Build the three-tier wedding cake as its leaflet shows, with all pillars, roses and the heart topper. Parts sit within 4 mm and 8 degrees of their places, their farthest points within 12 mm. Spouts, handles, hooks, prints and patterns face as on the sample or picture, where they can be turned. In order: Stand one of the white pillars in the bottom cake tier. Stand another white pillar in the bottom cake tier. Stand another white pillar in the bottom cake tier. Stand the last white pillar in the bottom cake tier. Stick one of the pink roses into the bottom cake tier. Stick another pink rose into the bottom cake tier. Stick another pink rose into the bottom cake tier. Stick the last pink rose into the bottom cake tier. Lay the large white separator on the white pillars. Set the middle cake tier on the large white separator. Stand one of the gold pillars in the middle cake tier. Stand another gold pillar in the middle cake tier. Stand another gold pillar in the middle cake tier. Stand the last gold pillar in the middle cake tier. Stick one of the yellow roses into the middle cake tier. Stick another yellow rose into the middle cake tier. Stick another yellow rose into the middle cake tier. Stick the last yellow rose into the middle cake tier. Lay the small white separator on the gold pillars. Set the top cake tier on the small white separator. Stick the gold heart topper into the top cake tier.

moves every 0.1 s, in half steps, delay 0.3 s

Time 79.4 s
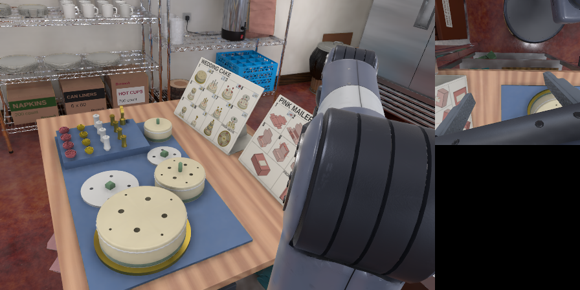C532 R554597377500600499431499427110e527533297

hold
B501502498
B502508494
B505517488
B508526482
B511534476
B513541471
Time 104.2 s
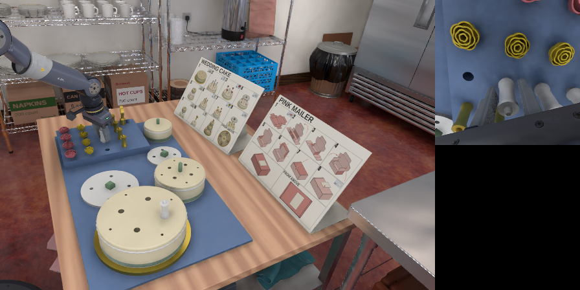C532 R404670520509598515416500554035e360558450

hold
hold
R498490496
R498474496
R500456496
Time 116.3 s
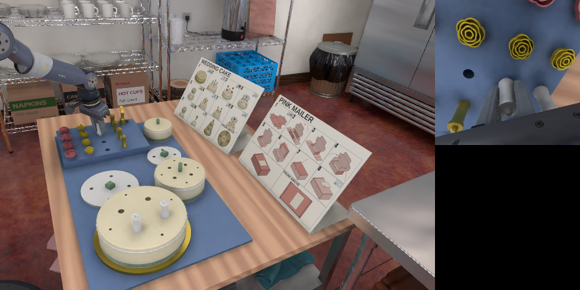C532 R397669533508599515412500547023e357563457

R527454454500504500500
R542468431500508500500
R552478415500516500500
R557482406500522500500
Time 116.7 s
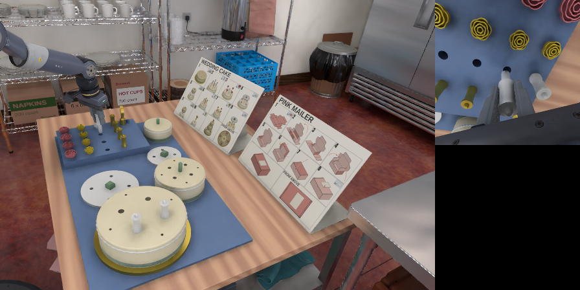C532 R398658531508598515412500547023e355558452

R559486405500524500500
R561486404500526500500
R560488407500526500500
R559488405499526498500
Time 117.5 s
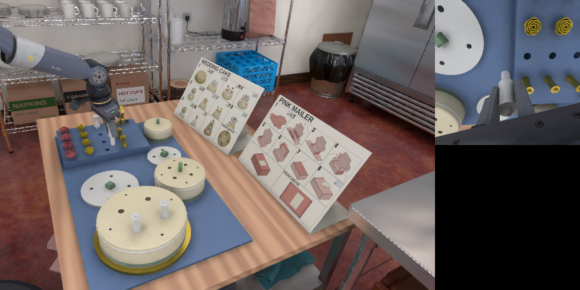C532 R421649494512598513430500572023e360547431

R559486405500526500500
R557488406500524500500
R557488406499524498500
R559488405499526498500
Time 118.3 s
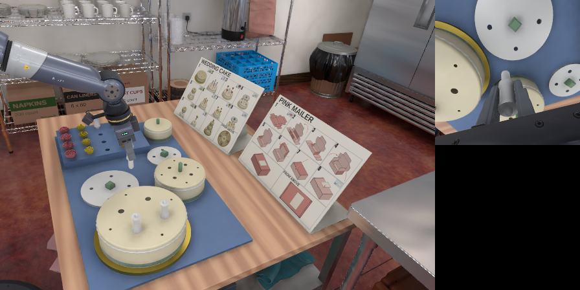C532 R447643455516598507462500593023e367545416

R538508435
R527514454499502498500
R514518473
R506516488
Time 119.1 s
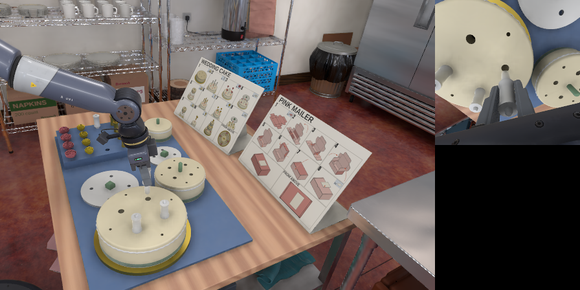C532 R463644430517598504477500597023e376549407

R499520498
R499526498
R498524496
R498524496
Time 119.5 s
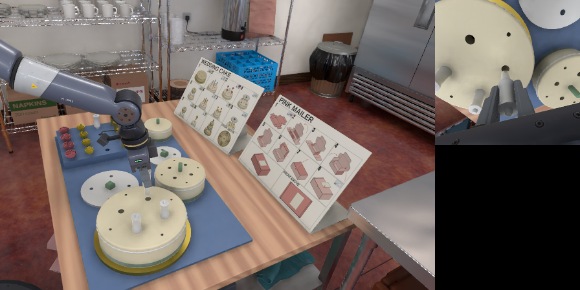C532 R463646430517598504477500597023e376549407

R498524496
R498530496
R498544496
R498558496
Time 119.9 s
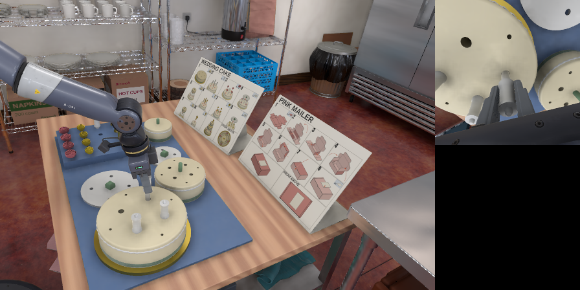C532 R463651430517598504477500597023e378551408

R498560496
R498552496
R496544497
R496534497
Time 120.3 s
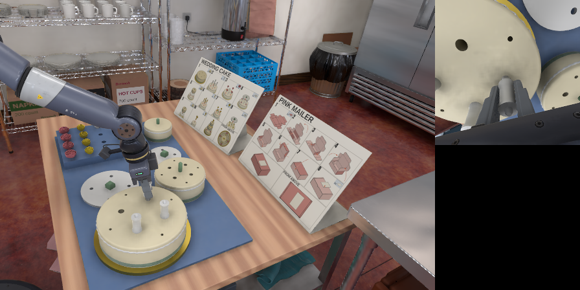C532 R463656430518598504477500597023e380553408

hold
R496520495
R496506495
R496504495
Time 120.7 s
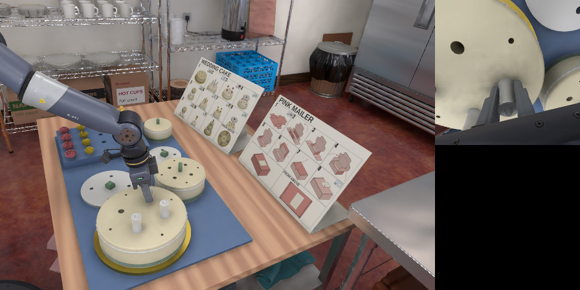C532 R463659430518598504477500597023e382554409

hold
hold
R496504497499500503512
hold
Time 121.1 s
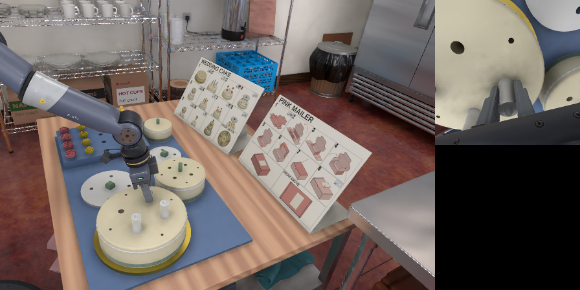C532 R463659430518598504477500597023e382554409

R498500496
hold
R498490496
R498472496
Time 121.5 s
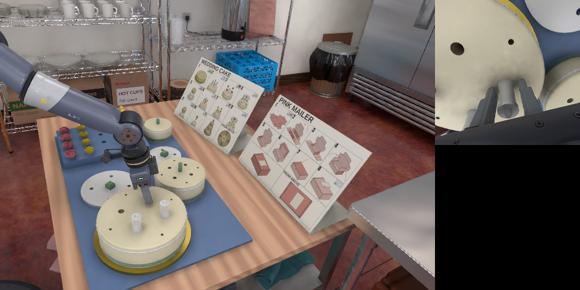C532 R463659430517599504477500597035e382554409

R498450496
R498432496
R494432505
R485448519
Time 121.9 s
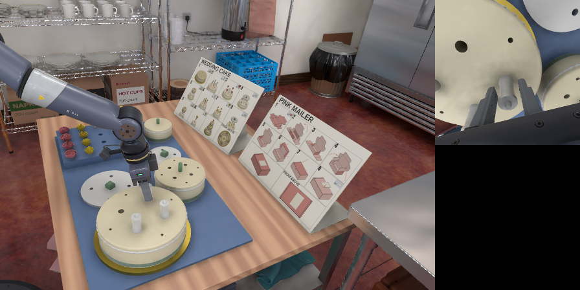C532 R463655430517599504477500597035e381553408

R472468543500496500500
R455486568500490500500
R442502583500484500500
R439508589502480499500
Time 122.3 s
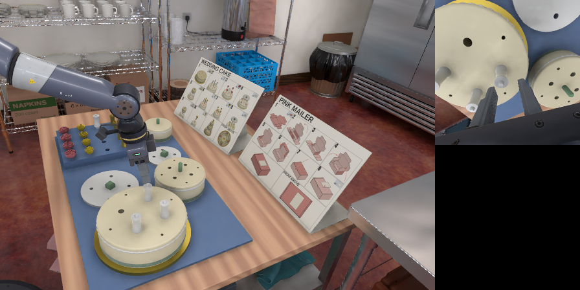C532 R460641433517598504477500597035e375548408

R438510592503476501500
R438510592501474502500
R438512592501474502500
R438512592500474500500
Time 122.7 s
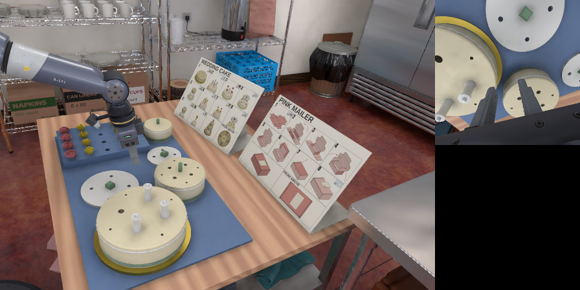C532 R449641452517598506465500594035e368545414

R438510592502474499500
R440510591503474501500
R438512592501474502500
R438512592500474500500
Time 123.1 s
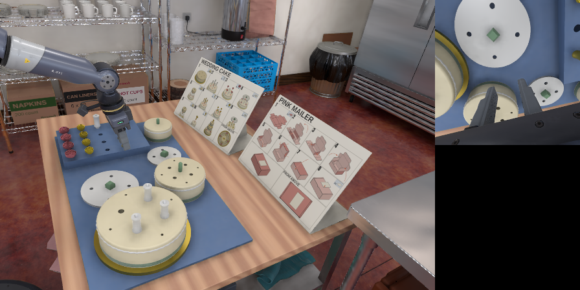C532 R435643473515598508447501585035e363545421

R438508592502474499500
R438508592503474501500
R437510590501474502500
R439510589500474500500
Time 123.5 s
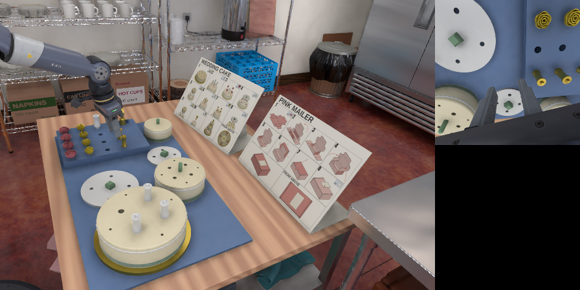C532 R422646494513598511432501573035e360546430

R437510590500474500500
R437510590503476501500
R437510590503476501500
R439510589500478500500
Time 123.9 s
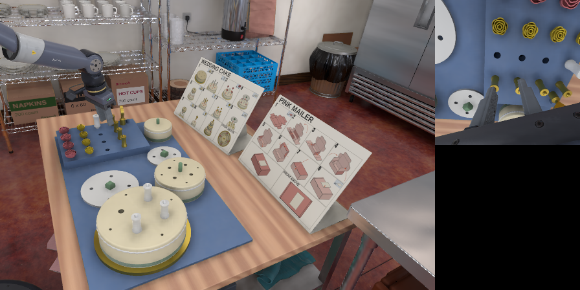C532 R409648515510599513419501558035e357550440

R444514582500482500500
R450522571503488501500
R463536549
R479554526
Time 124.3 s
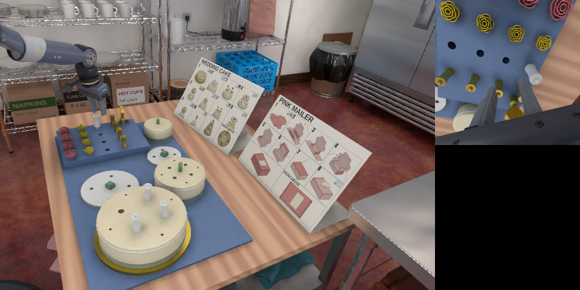C532 R396650536508599515410501543035e354556451

R493564508
R497562499500500500500
R498552496
R497538495
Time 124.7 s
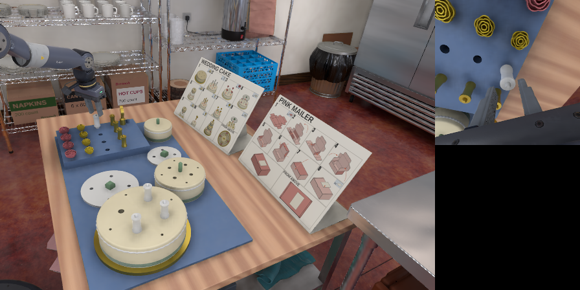C532 R390659546507599516408500540035e352564460

R497522495
hold
hold
hold
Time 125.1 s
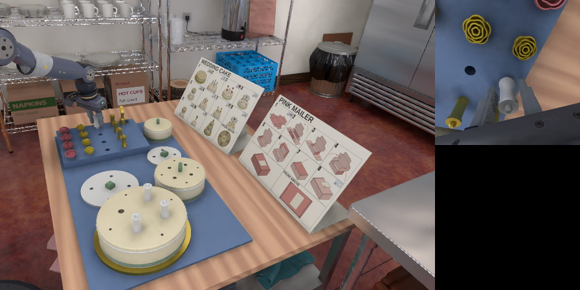C532 R389669546507599515408500540035e354569464

R500500496500500500465
hold
hold
hold
hold
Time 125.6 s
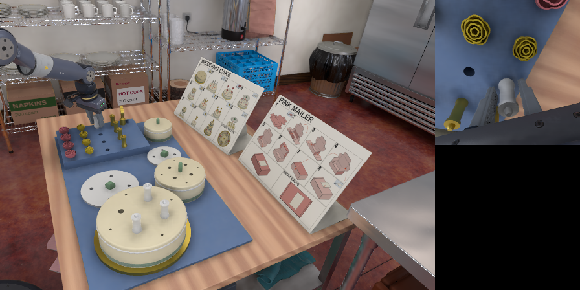C532 R390670546507599515408500540033e354569464

hold
R498488496
R498470496
R499452494
R500440491
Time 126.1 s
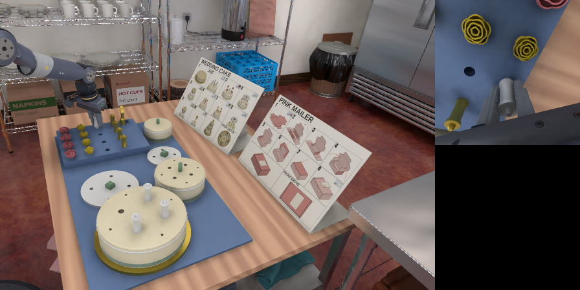C532 R390670546507599515408500540023e354569464

R508442472
R523452442500504500500
R536466418502510499500
R543480404500516500500
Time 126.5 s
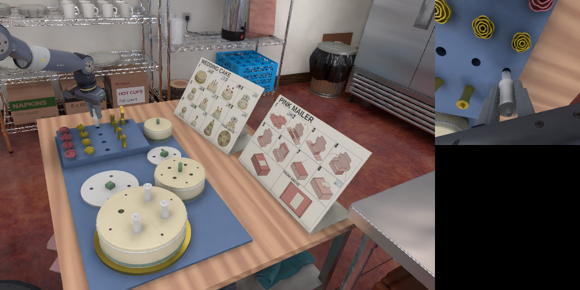C532 R390659545507599516408500540023e353565461

R545486396500522500500
R546488393500526500500
R546488393500526500500
R546488393498526501500
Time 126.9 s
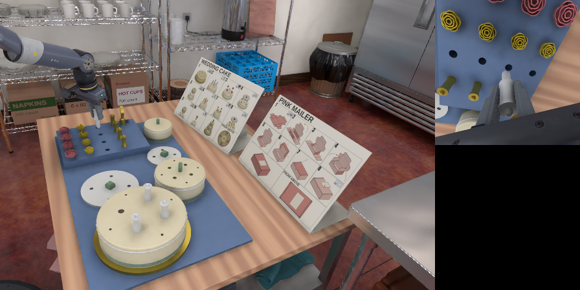C532 R398652527508598515413500548023e354555449

R545488392498528501500
R546488393499528498500
R546488393499526498500
R546488393500526500500
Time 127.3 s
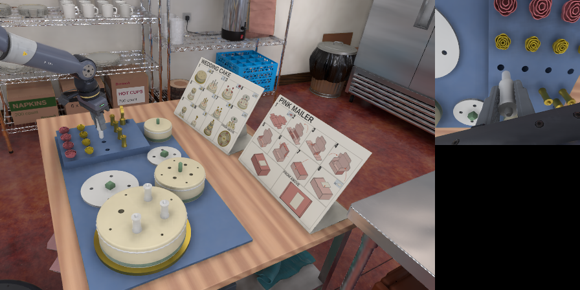C532 R408650504511599513424499565023e355547436

R546488393500526500500
R546490393498526501500
R545490392498528501500
R547488391500528500500
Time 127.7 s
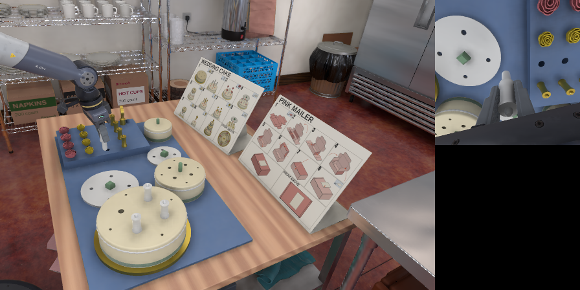C532 R418647481514598511439499579023e355542425

R546488393500526500500
R546488393499526498500
R545490392497528499500
R545488392498528501500
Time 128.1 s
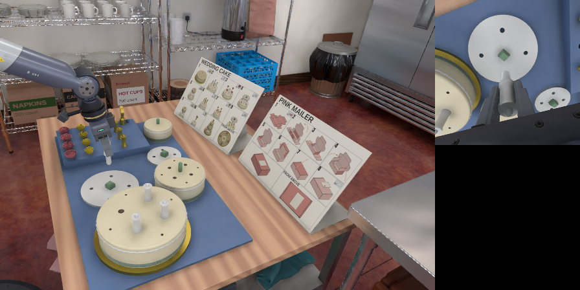C532 R428644459515598508456499590023e355540415

R546490393500524500500
R544492397500520500500
R538498408500514500500
R532506424499508498500
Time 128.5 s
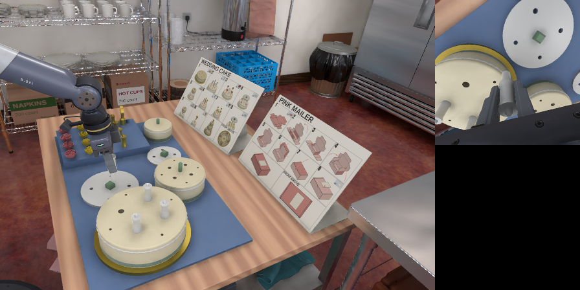C532 R438641436517599505476500597023e357539408

R522516445
R513520467
R504518485
hold
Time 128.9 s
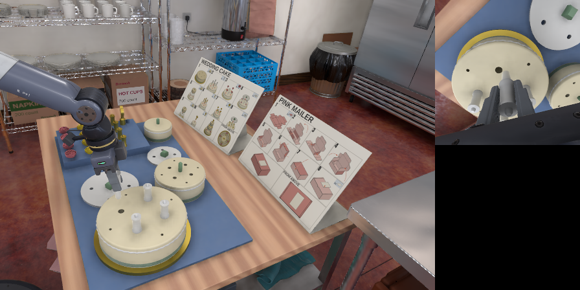C532 R446642418517598503484500599023e361540402

hold
hold
R501510497
R503520496
R501526497
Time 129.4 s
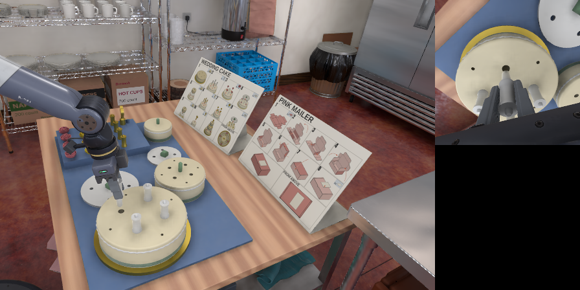C532 R447644416518598503484500599023e363541401

R498526496
R498524496
R498524496
R501530497
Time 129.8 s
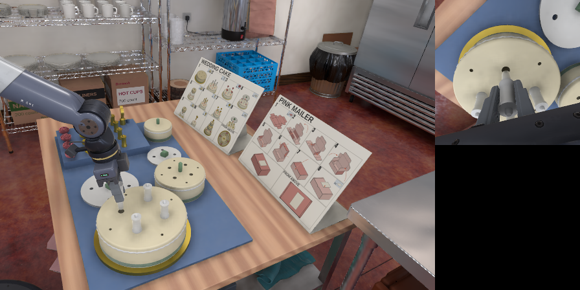C532 R447647416518598503484500599023e365542402

R498544496
R498556496
R498562496
R498556496
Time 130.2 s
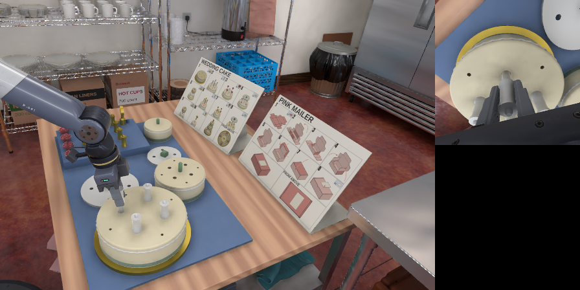C532 R447651416518598503484500599023e367543402

R498550496
R498538496
hold
R496520495500500504500
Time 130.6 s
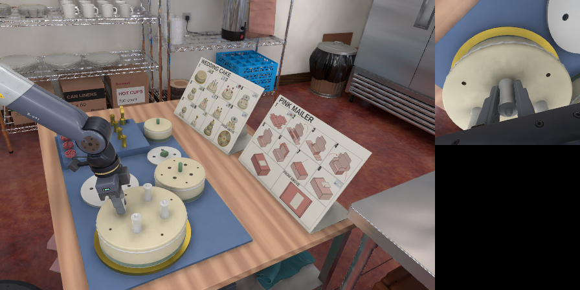C532 R447658416518598503484500599023e371546402

R496506495
R496502495
hold
hold
